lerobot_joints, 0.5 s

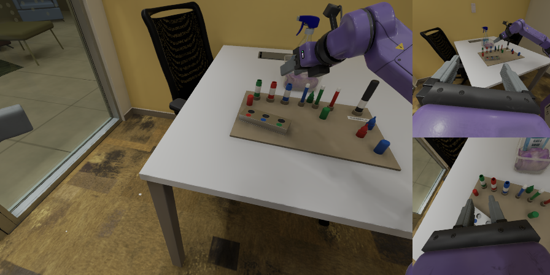R joints 139 74 69 97 64 80 6, 595 -419 909, 78 0 -63, -5 -100 -6, 34. L joints 121 87 109 134 111 43 -15, 377 139 1024, 57 -82 -8, -81 -55 -20, 94. Torso joints 400. Base. Camera 131 -25 1126, 73 -22 -65, -29 -96 0
{"right_j1.pos": 139.4, "right_j2.pos": 73.6, "right_j3.pos": 69.2, "right_j4.pos": 96.8, "right_j5.pos": 63.6, "right_j6.pos": 80.3, "right_j7.pos": 5.7, "right_grip.pos": 36, "left_j1.pos": 121.3, "left_j2.pos": 86.8, "left_j3.pos": 109.1, "left_j4.pos": 134.3, "left_j5.pos": 111.4, "left_j6.pos": 42.9, "left_j7.pos": -15.5, "left_grip.pos": 100, "t1.pos": 400.2, "forward.pos": 0.0, "left.pos": 0.0, "turn_left.pos": 0.0}

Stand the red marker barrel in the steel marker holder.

{"right_j1.pos": 127.9, "right_j2.pos": 59.6, "right_j3.pos": 62.8, "right_j4.pos": 86.2, "right_j5.pos": 43.5, "right_j6.pos": 70.9, "right_j7.pos": 37.8, "right_grip.pos": 36, "left_j1.pos": 121.3, "left_j2.pos": 86.8, "left_j3.pos": 109.1, "left_j4.pos": 134.3, "left_j5.pos": 111.4, "left_j6.pos": 42.8, "left_j7.pos": -15.6, "left_grip.pos": 100, "t1.pos": 400.2, "forward.pos": 0.0, "left.pos": 0.0, "turn_left.pos": 0.0}
